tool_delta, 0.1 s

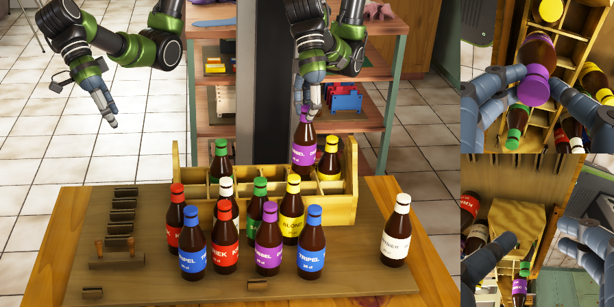R -268 575 1139, 32 94 11, -32 0 95, 39, tips 0 -28 146, 12 27 147, -12 27 147. L 177 582 1174, -1 100 3, 23 3 -97, 17, tips 0 16 145, 12 -18 146, -12 -17 147. Base. Camera 1599, 0 51 86, 100 0 0

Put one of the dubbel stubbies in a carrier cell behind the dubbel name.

R500500500500500500501t500500500i500500500m500500500 L500501518500500500485t500480491i500516494m500519493 B500500500
